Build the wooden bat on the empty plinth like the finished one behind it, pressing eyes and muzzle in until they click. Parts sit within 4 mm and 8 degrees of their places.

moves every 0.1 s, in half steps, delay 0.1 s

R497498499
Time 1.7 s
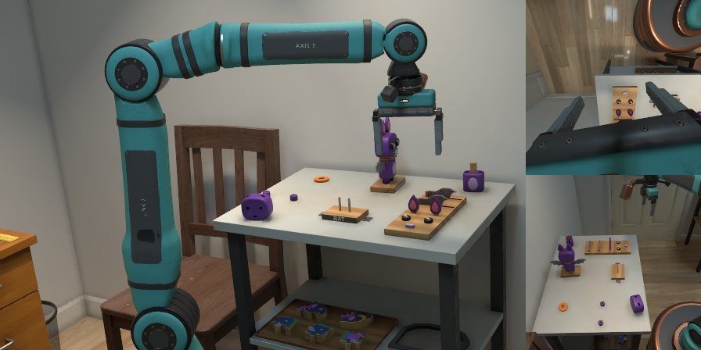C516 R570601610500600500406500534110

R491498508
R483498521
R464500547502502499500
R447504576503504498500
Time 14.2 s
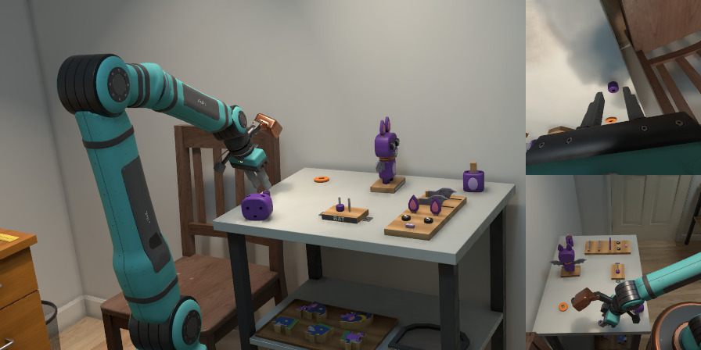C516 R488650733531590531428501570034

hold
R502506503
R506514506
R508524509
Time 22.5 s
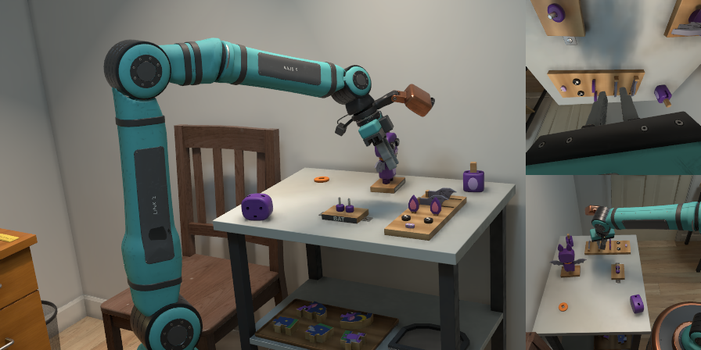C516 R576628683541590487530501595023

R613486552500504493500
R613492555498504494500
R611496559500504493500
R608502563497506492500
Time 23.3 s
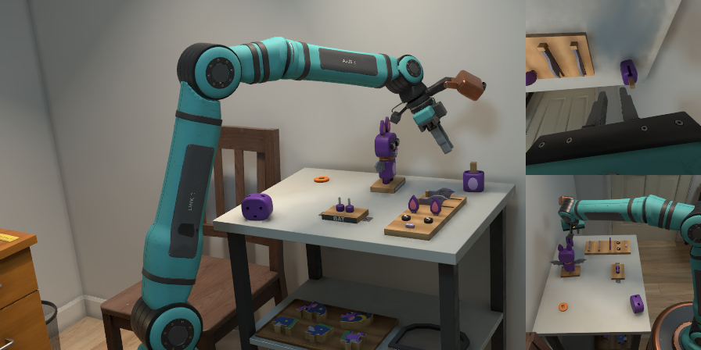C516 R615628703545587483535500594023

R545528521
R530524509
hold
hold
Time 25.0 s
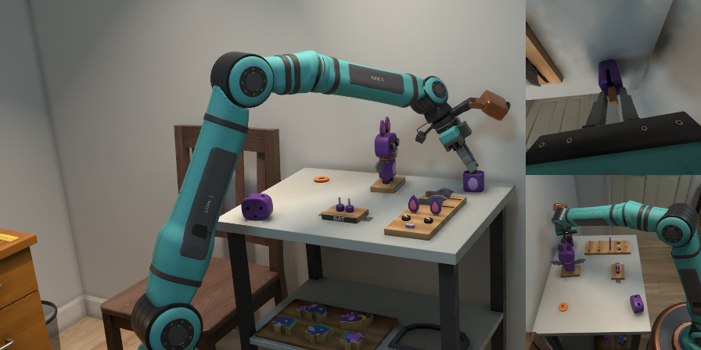C516 R631643706547587482536500593023

hold
hold
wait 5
R496494498
hold
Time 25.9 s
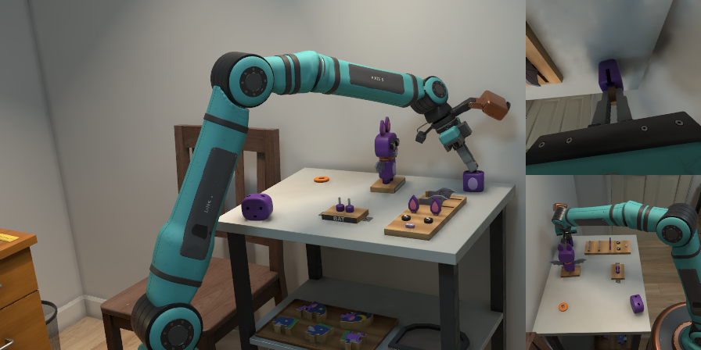C516 R631643706547587482536500593011

hold
R497480499
R494464499
R480434494
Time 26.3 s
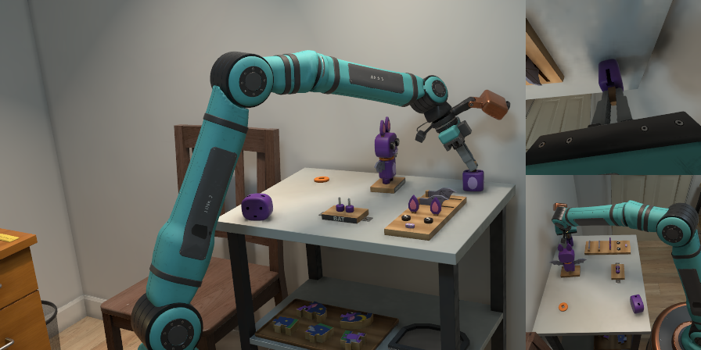C516 R630642706547587482536500593011

R461412488500502500500
R436404480500504500500
R416410474500506500500
R398426469500506500500
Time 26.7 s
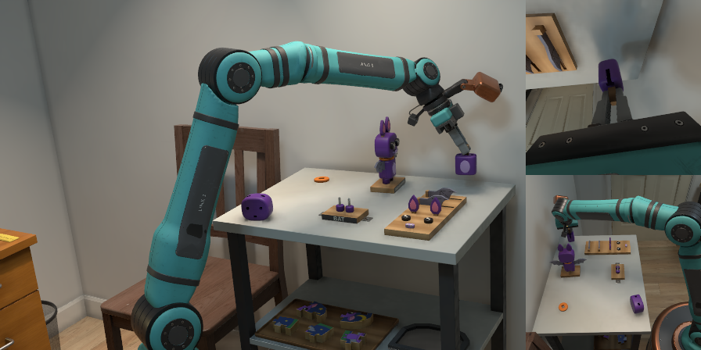C516 R624629704546587481537500593011

R389438465500508500500
R384450461500508500500
R381460461500510500500
R378470460500508500500
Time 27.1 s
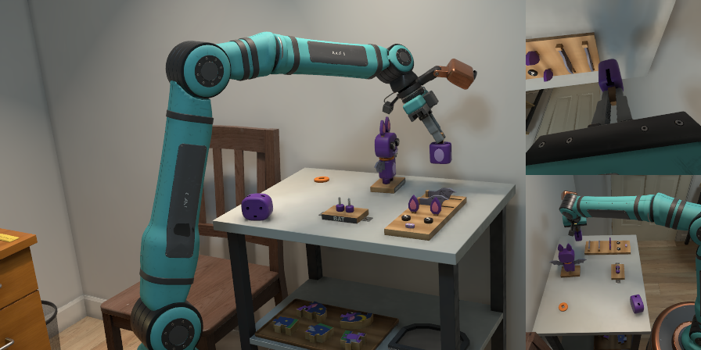C516 R605619698546586480541500591011

R377476461500508500500
R375482460498508501500
R376486457499508503500
R375494460499508503500
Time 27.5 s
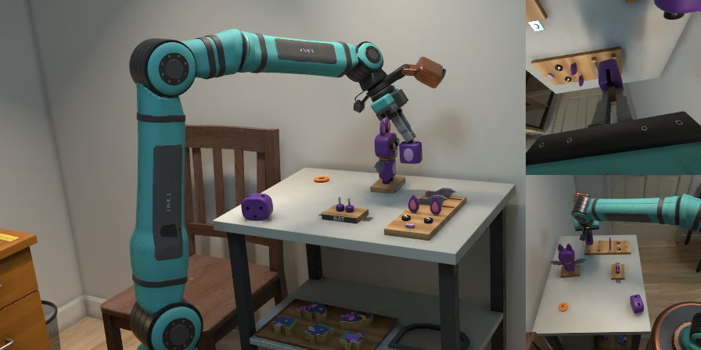C516 R584615691545586477546500589011

R375498460501508502500
R375506460500510500500
R375512460500510500500
R379524462500508500500
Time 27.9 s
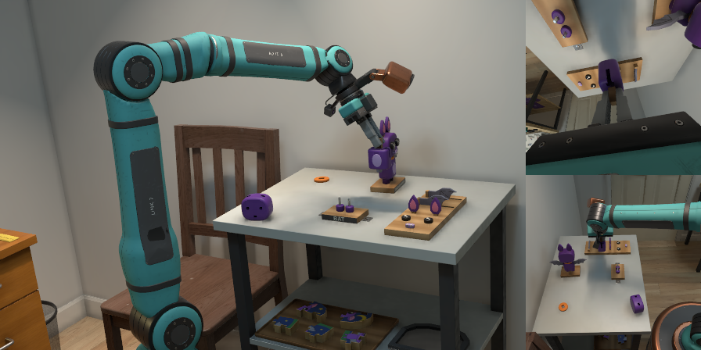C516 R563615685544586475550500586011

R385534463500506500500
R404544470501504502500
R426548474
R454546485499502503500
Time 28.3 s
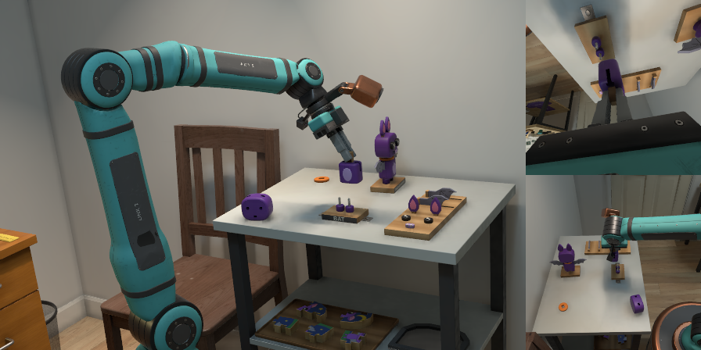C516 R545622679543586474553499585011

R476538492
R491522497
hold
hold
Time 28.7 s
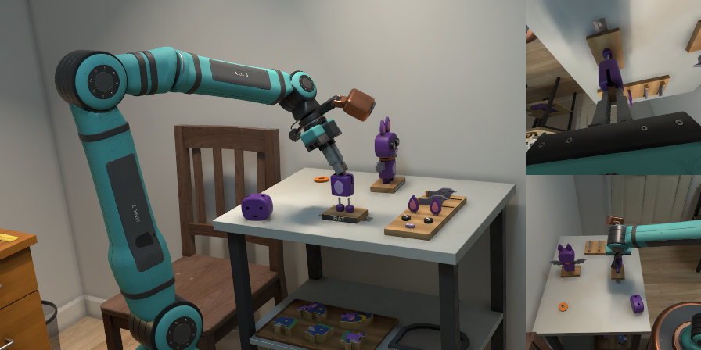C516 R541628678542587473554500584011

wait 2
R499502498
R500506500
R500510500
R500512500
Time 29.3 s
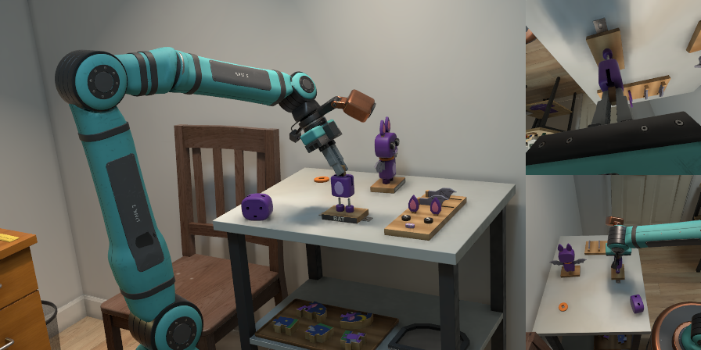C516 R541629677542587473554500584011

R499512498
R499512498
R499510498
R497510499
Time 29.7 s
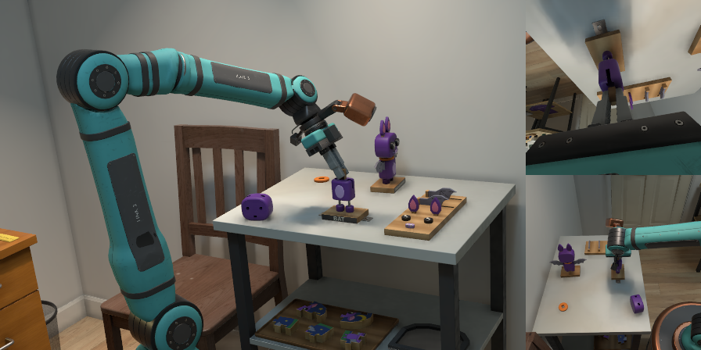C516 R541631678542587473554500584011

R497510499
R497510499
R499510498
R499510498
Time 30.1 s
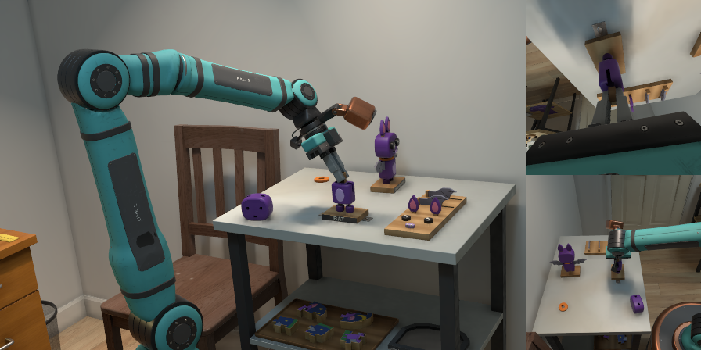C516 R541633678542587473554500584011

R499508498
hold
hold
hold
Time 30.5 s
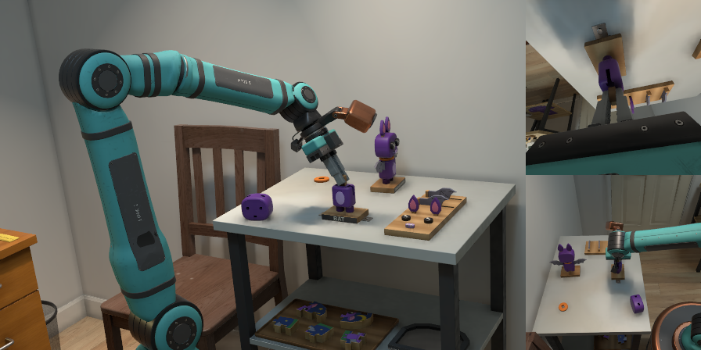C516 R541635678542587473554500584011

hold
hold
hold
R499500498
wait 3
R497498499500500500510
R497498499500500500507
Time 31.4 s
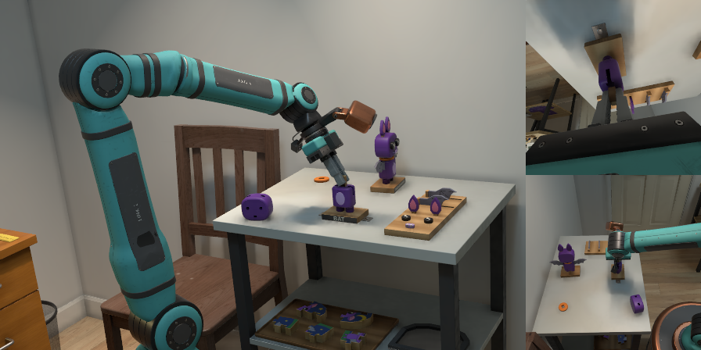C516 R541635678542587473554500584011

hold
R499498498
hold
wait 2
R494486502
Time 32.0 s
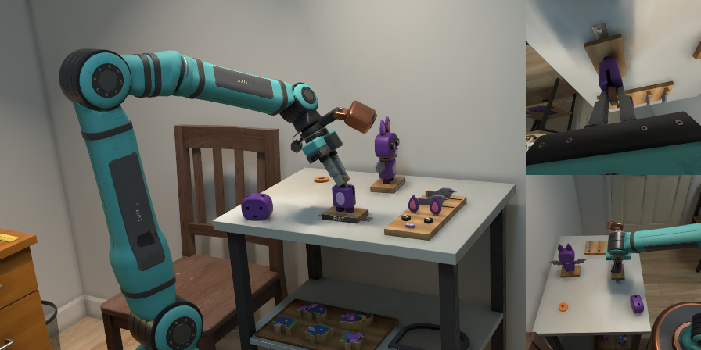C516 R541635678542587473554500584018

R487474506
R475448514
R476432518
R514434515505500504500
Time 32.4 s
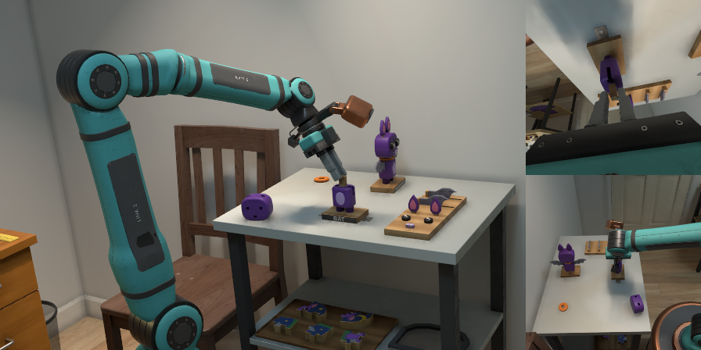C516 R539631679542587473554500584018

R564454506508500512500
R605484496513500520500
R620506493516500525503
R621520488519500528500
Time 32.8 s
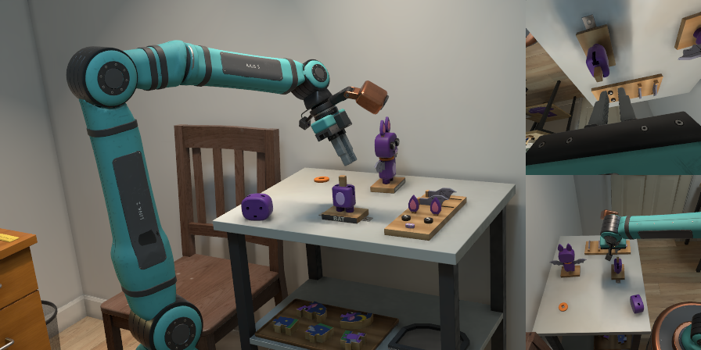C516 R549624680535591477554500584018

R620528486520500530500
R617534485520500530500
R614540485519500528500
R610544485519500528500
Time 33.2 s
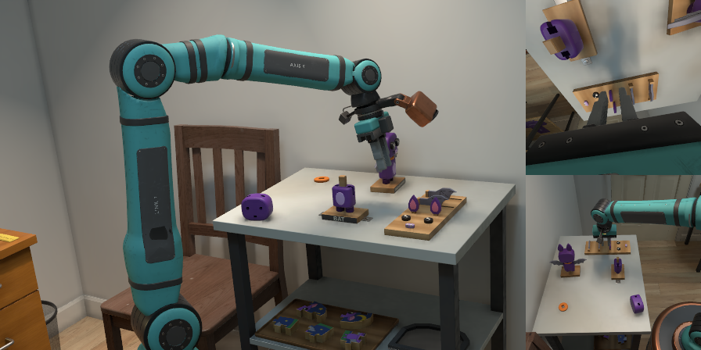C516 R570629678518598489554500584021

R606550486518500527500
R591554488514500522500
R572554489510500515500
R543546493
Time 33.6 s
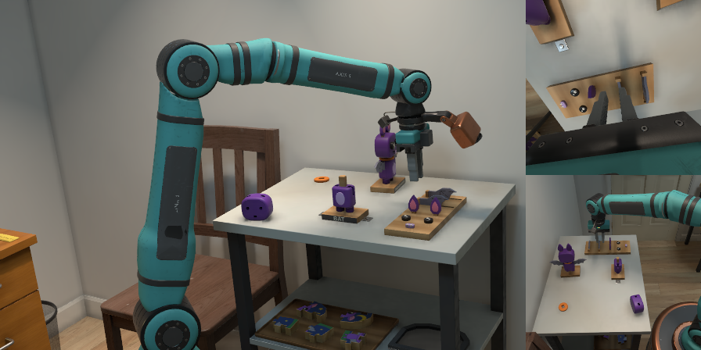C516 R588638676502600498554500584021

R523536495
R508520497502500499500
R502508499
hold
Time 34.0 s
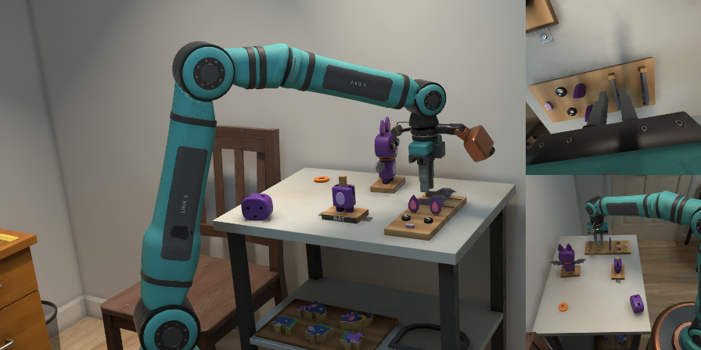C516 R592644675500600500554500584021

hold
hold
R498508501
R498522501
R498536501
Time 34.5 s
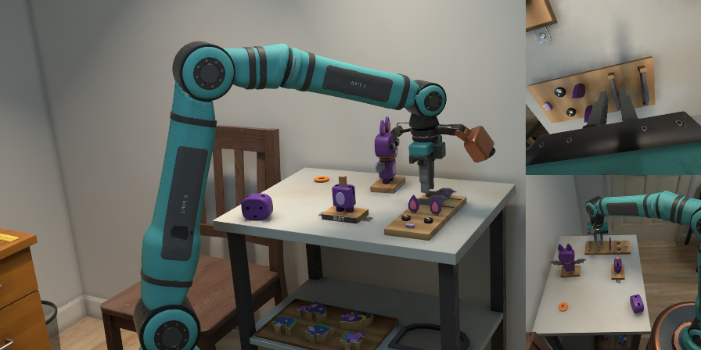C516 R593645676500600500554500584021

R497542499
R497536499
R497526499
hold
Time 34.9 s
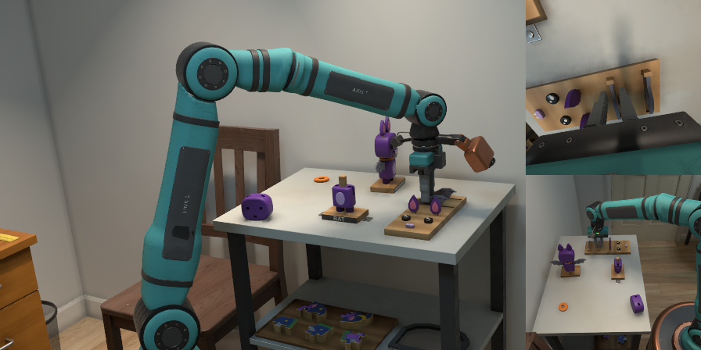C516 R593652676500600500554500584021

hold
hold
R497498499500500500479
hold
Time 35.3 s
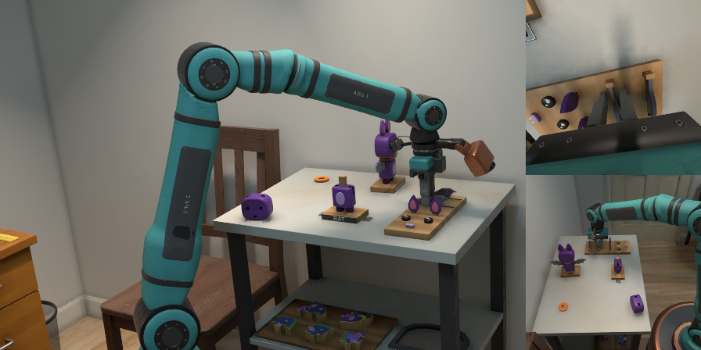C516 R593654676500600500554500584021

hold
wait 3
R499486498
R496474498
R486452497
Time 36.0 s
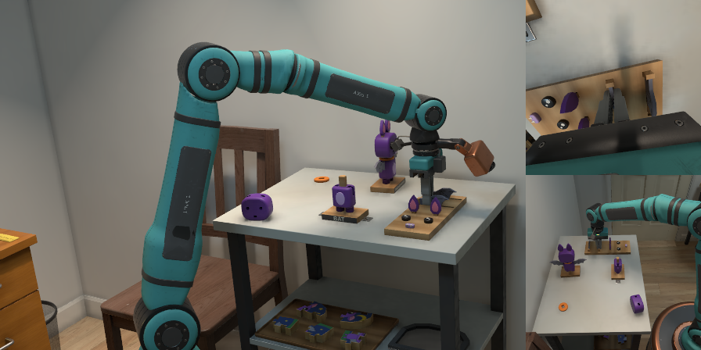C516 R593653676500600500554500584005

R469438496
R437426496
R409424493
R386428491
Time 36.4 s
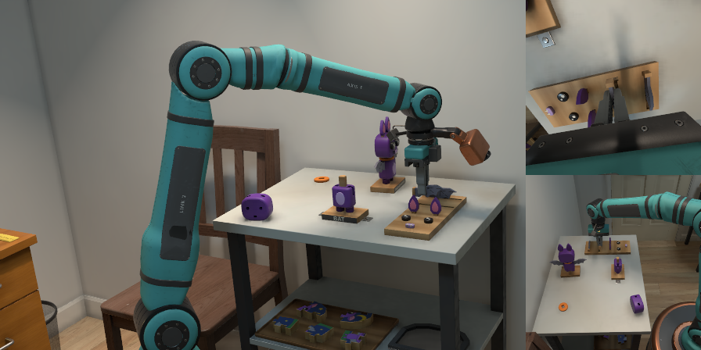C516 R588645676500600500554500584005

R378438489
R374448490
R371458489
R381474490
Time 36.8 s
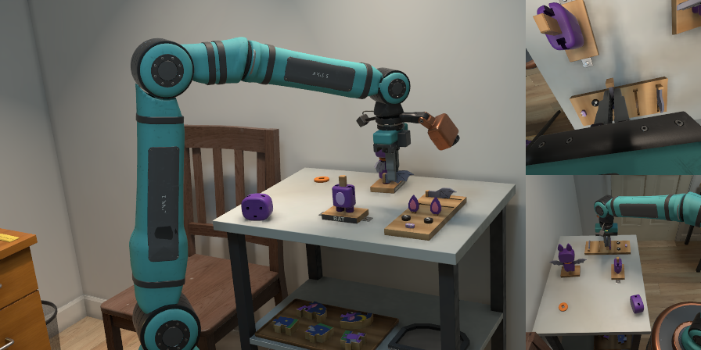C516 R569634674501600500554500584005

R398490490
R429508494498500501500
R457518497
R480516499
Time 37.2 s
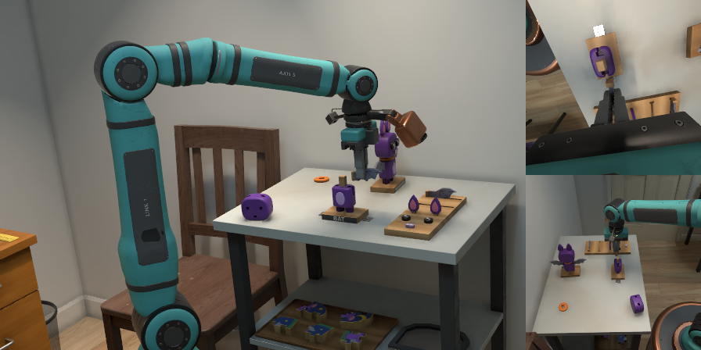C516 R551631673501600500554500584005

R492508498
hold
hold
R499498498
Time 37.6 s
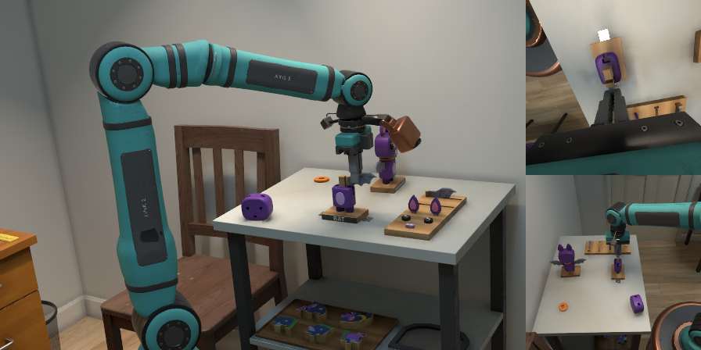C516 R548634673500600499554501584005

R499500498502500499500
R499504498
R499506498
R497508499
R497510499
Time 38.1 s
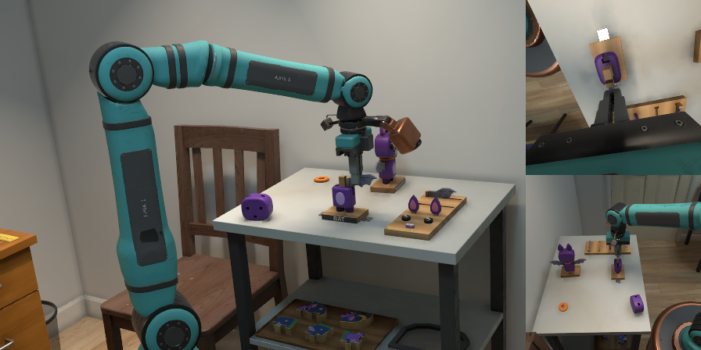C516 R549635672501600500554500584005

R497512499
R497498499
hold
hold
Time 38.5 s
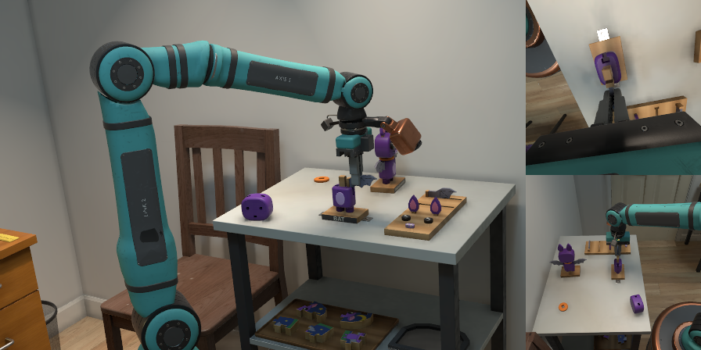C516 R549635673500600500554500584005

hold
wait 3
R497494499
R497492499
R497496499
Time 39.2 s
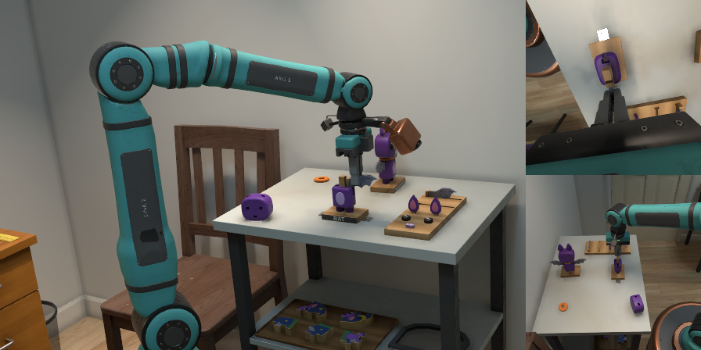C516 R549635673500600500554500584005

R499502498
R499508498
R499510498
R497498499
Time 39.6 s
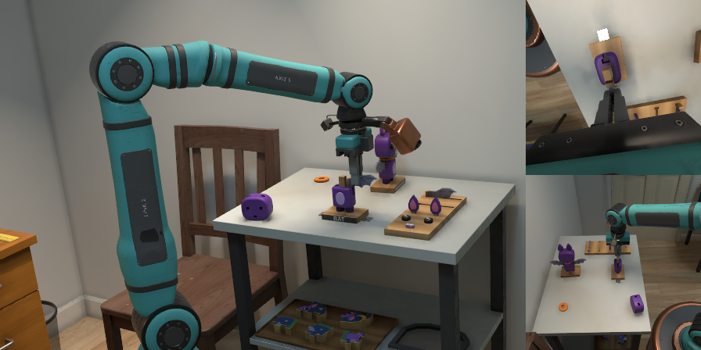C516 R549635673500600500554500584005

hold
hold
hold
hold
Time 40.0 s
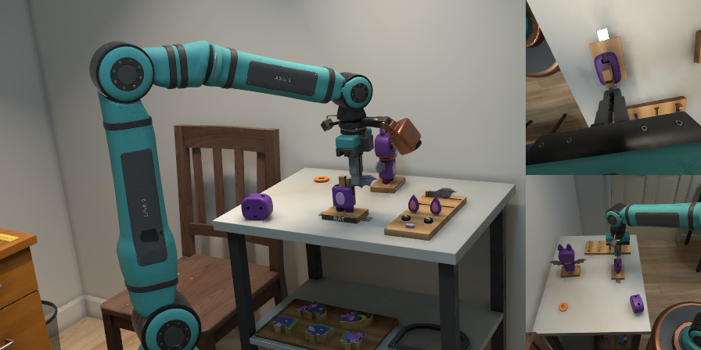C516 R549635673501600500554500584005

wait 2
R499494498
R499492498503502501500
R499496498
R497502499
R497508499
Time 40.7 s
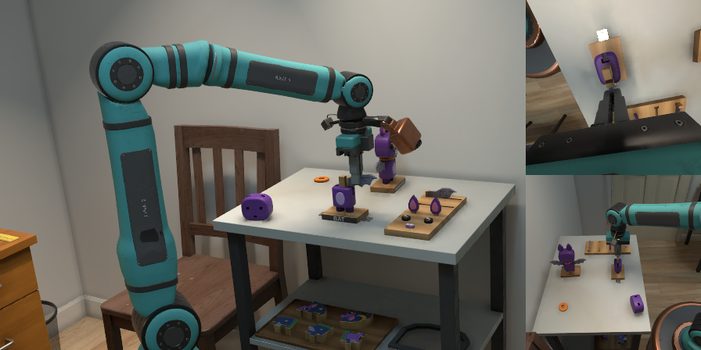C516 R549634673500600501554499584005

R497510499
R499510498
R499510498
R499510498
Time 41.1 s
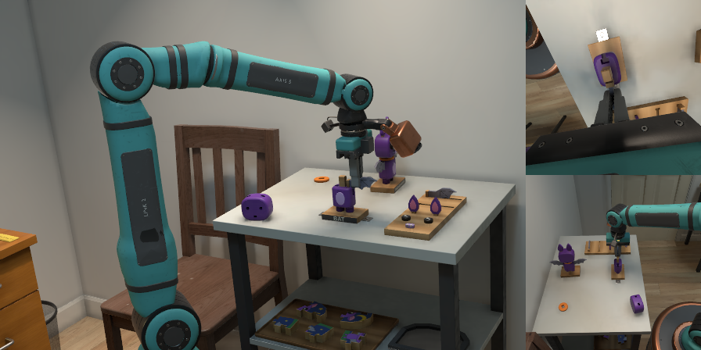C516 R549636673500600501554499584005

R497510499
R497510499
R497510499
R497510499
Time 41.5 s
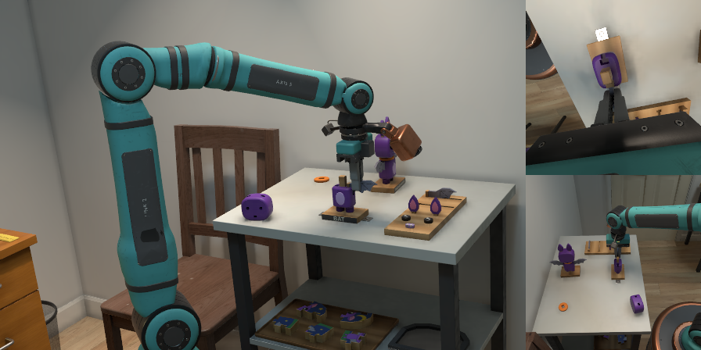C516 R549639673500600501554499584005

R497510499
hold
R499502498
hold
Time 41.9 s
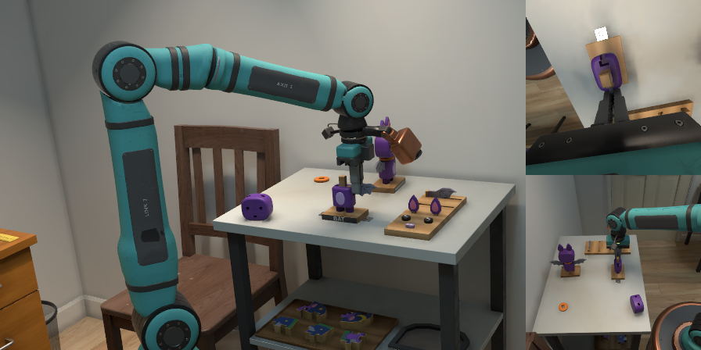C516 R549641673500600501554499584005

hold
R497498499
R497498499500500500510
hold
hold
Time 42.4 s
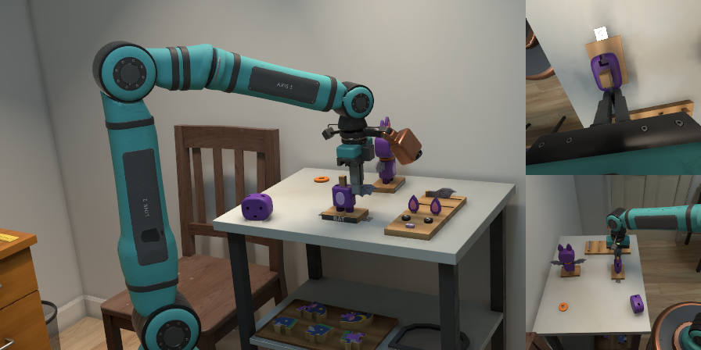C516 R549641673500600501554499584015

hold
R499484498
R499468498
R506438501
R518420505
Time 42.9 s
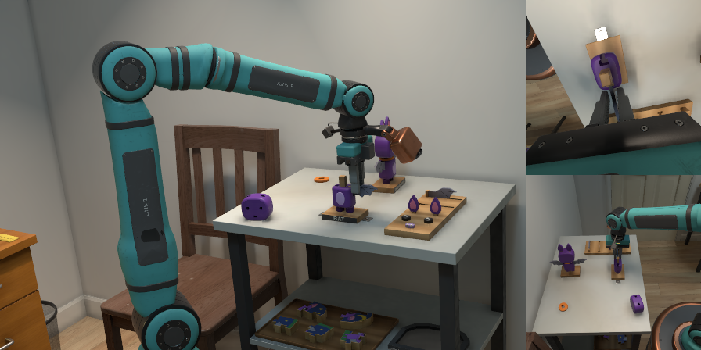C516 R549639673500600501554499584015

R556428516
R591454526
R618486535
R628506538500500500505
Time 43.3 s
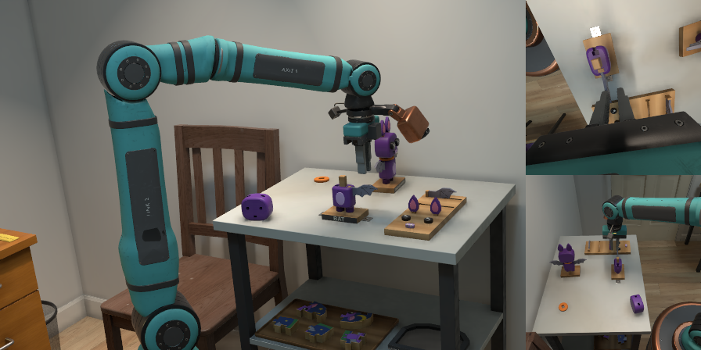C516 R556628675500600501554499584015

R628520538
R627528536
R624538536
R618546535499500498500
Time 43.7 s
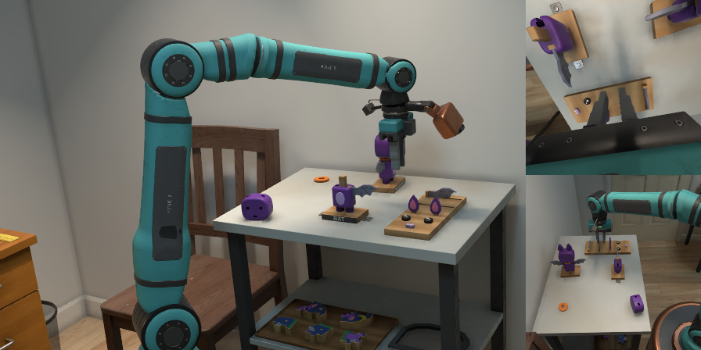C516 R579630681500600501554499584020

R599552531
R579554525
R549548516
R529538507
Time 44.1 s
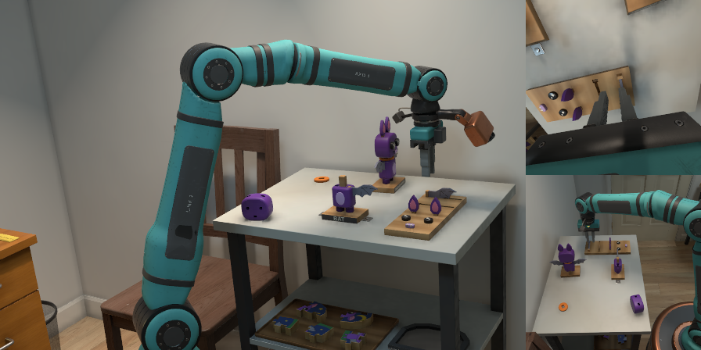C516 R597639687500600500554500584020

R511522502
hold
hold
hold
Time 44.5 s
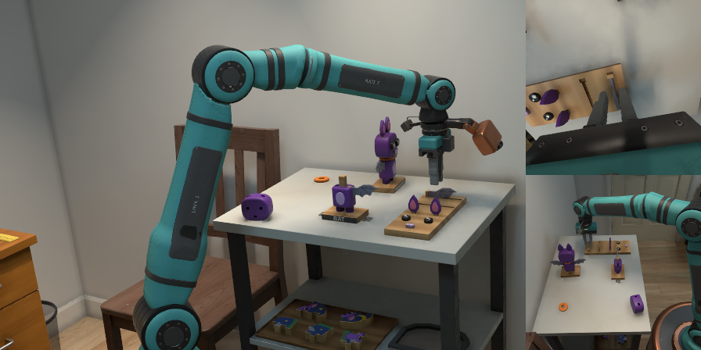C516 R601644688500600500554500584020

R494510499
R494524499501498502500
R496536501
R498540501
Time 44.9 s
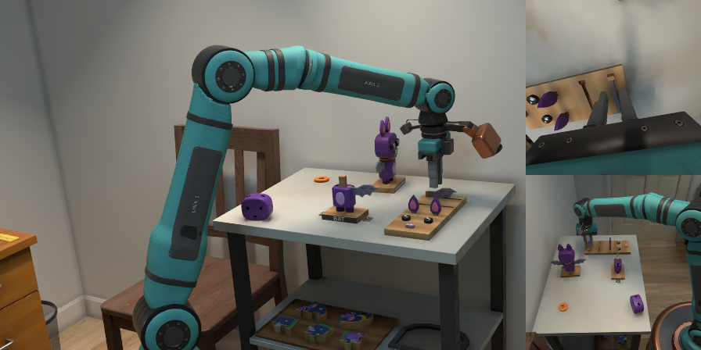C516 R601647688500600501554500584020

R497534499
R497524499
R499512498
hold
